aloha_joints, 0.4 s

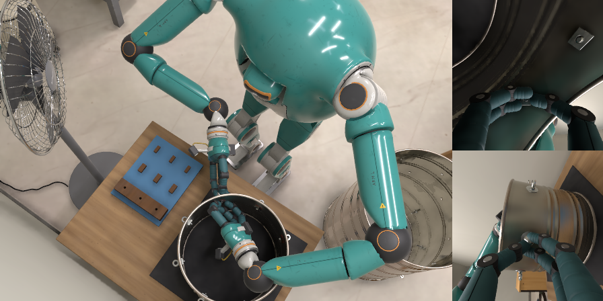R joints 68 35 -81 123 148 51 72, 412 142 139, 61 78 -11, 10 -21 -97, 0, tips 0 -4 142, 12 7 147, -12 -1 143. L joints 76 76 -74 92 -20 67 -70, 436 158 135, -29 -88 -37, 46 -47 75, 3, tips 0 12 129, 12 -1 128, -12 -16 130. Torso joints 421. Base. Camera 644 344 1253, -27 -24 -93, -74 68 4
[1.335, 1.320, -1.293, 1.602, -0.342, 1.166, -1.230, 0.02, 0.000, 0.012, 0.129, 0.012, -0.001, 0.128, -0.012, -0.016, 0.130, 1.195, 0.603, -1.412, 2.152, 2.581, 0.894, 1.252, 0.00, 0.000, -0.004, 0.142, 0.012, 0.007, 0.147, -0.012, -0.001, 0.143, 0.421, 0.000, 0.000, 0.000]

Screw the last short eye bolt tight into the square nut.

[1.334, 1.319, -1.294, 1.606, -0.345, 1.161, -1.230, 0.00, 0.000, 0.004, 0.124, 0.012, -0.002, 0.128, -0.012, -0.008, 0.127, 1.196, 0.606, -1.414, 2.157, 2.573, 0.894, 1.247, 0.00, 0.000, -0.006, 0.143, 0.012, 0.009, 0.147, -0.012, 0.001, 0.144, 0.421, 0.000, 0.000, 0.000]
